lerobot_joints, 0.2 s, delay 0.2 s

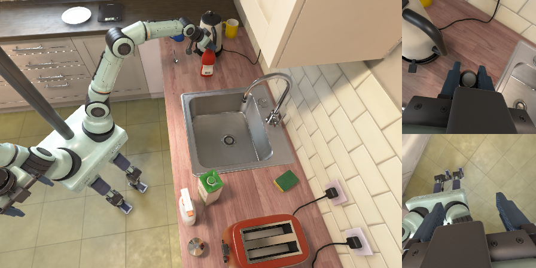R joints 5 -22 16 99 -15 100 6, 195 -240 1215, 0 0 -100, 0 -100 0, 94. L joints 46 10 -16 73 -3 34 2, 250 751 1119, 30 62 -72, 90 -44 0, 32. Torso joints 325. Camera 687 -135 1899, -23 44 -87, 86 52 4
{"right_j1.pos": 4.7, "right_j2.pos": -22.0, "right_j3.pos": 16.1, "right_j4.pos": 98.8, "right_j5.pos": -14.9, "right_j6.pos": 99.9, "right_j7.pos": 6.4, "right_grip.pos": 100, "left_j1.pos": 46.0, "left_j2.pos": 9.8, "left_j3.pos": -16.4, "left_j4.pos": 72.6, "left_j5.pos": -3.5, "left_j6.pos": 34.0, "left_j7.pos": 2.3, "left_grip.pos": 34, "t1.pos": 324.5}

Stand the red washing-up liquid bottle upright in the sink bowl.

{"right_j1.pos": 4.7, "right_j2.pos": -22.0, "right_j3.pos": 15.9, "right_j4.pos": 98.9, "right_j5.pos": -14.9, "right_j6.pos": 99.8, "right_j7.pos": 6.3, "right_grip.pos": 100, "left_j1.pos": 45.6, "left_j2.pos": 9.1, "left_j3.pos": -16.4, "left_j4.pos": 68.2, "left_j5.pos": -3.7, "left_j6.pos": 38.9, "left_j7.pos": 2.3, "left_grip.pos": 30, "t1.pos": 324.7}
